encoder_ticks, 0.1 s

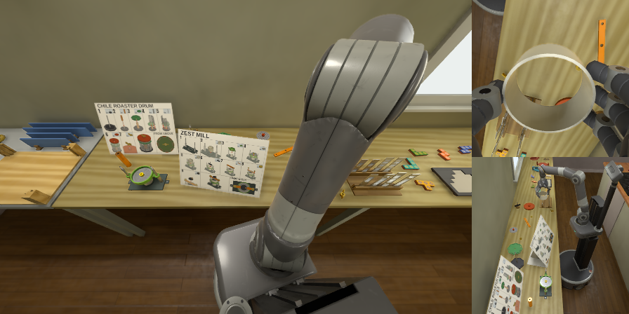R joints 24 12 -28 91 -22 93 -81, 393 -377 400, 0 0 -100, 100 -1 0, 94, tips 0 -61 176, 30 48 178, 0 57 178, -30 48 178. Torso joints 860. Base. Head -16 52. Camera 12 136 825, 60 -17 -78, -28 -96 0
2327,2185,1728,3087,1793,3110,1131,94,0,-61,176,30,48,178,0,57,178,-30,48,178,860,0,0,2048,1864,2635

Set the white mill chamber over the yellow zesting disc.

2327,2187,1728,3086,1794,3110,1131,80,0,-43,176,30,37,177,0,48,178,-30,37,177,860,-23,-1,2098,1865,2634
